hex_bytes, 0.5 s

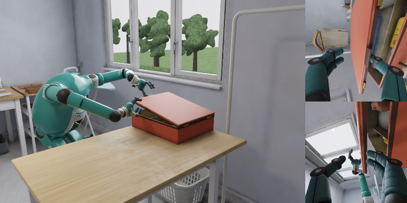R -91 428 1595, 56 -6 82, -16 97 19, 50, tips 0 -34 145, 12 33 146, -12 33 147. L -19 395 1838, 64 35 -68, -23 94 26, 60, tips 0 38 146, 12 -38 147, -12 -38 147. Base. Camera 624, 0 25 97, 100 1 0

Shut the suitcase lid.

80080080080080080099F80080080080080080080080080080291D83E7C58008038B280081080C800800800800800800800800800
